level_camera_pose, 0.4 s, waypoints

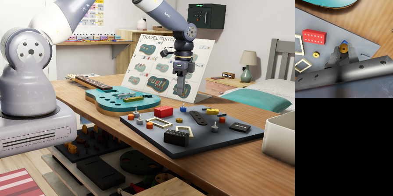R 139 257 1070, 0 100 1, 33 -1 95, 22. Base. Camera 354, 1 26 97, 100 -4 0
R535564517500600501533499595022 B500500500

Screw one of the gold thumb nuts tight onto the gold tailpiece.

R512564527500600500477500597013
